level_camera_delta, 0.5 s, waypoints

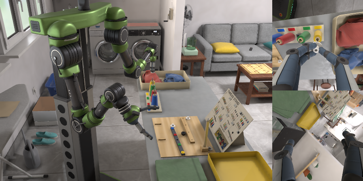R 75 702 1061, 84 50 21, 19 -65 74, 126, tips 0 -75 146, 12 74 147, -12 74 147. L 141 883 2155, -1 100 -3, 15 3 99, 3, tips 0 10 144, 12 -11 145, -12 -10 145. Base. Camera 1932, 0 45 89, 100 0 0

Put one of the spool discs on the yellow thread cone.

R500500500i500500500m500500500 L502548501502500501497t500485493i500514494m500513494 B500500500
